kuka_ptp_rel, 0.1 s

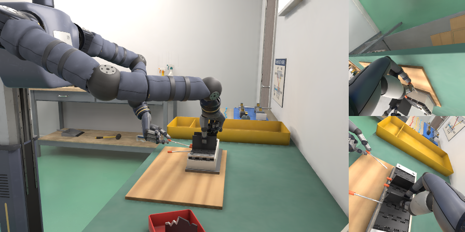R joints 63 12 -62 49 88 -66 -51, 627 -15 94, -9 3 -100, 22 97 1, 0, tips 15 36 125, 17 50 125, 7 45 63, -10 43 56, -22 41 51. L joints 64 51 -114 119 0 -37 -43, 468 132 48, 93 -10 -35, 33 63 70, 0, tips 15 -37 125, 16 -56 126, 6 -44 66, -10 -42 59, -21 -40 55. Torso joints 814. Base. Camera 630 -1007 373, -11 97 -19, 99 12 1

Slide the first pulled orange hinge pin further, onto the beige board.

R: SET_thumb({thumb_x 0.0, thumb_y -1.9, thumb_z 0.2})
R: SET_index({index_x -1.0, index_y 0.8, index_z 0.0})
